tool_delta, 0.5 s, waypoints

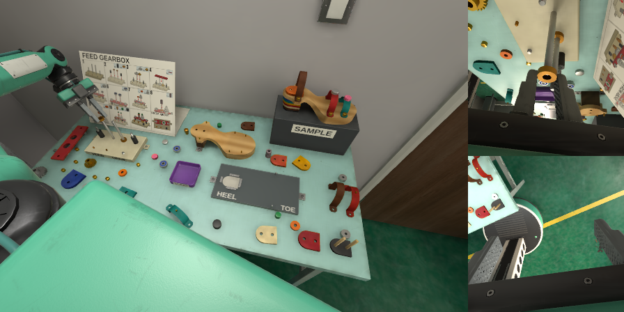R 569 136 129, 0 100 0, 89 0 -46, 110. L -486 521 585, 46 83 -30, 53 0 84, 21. Base. Head 27 52. Camera 658, 0 79 61, 100 0 0

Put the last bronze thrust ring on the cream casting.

R500500500 L533500551500500500480 B500500500 E500500
